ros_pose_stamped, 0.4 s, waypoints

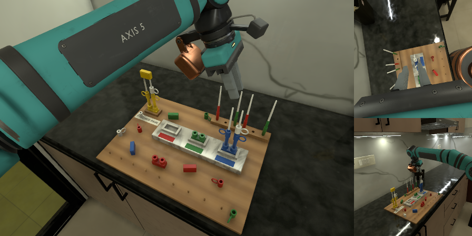R 682 -416 279, -11 -39 -91, -97 26 0, 24. Camera 286 -381 587, 66 19 -72, 22 -97 -6
pose: {position: {x: 0.6820, y: -0.4161, z: 0.2786}, orientation: {x: 0.595, y: -0.777, z: 0.127, w: 0.165}}
gripper: {position: 0.0243}

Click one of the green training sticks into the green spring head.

pose: {position: {x: 0.7319, y: -0.4874, z: 0.2816}, orientation: {x: 0.705, y: -0.703, z: 0.044, w: 0.079}}
gripper: {position: 0.0163}
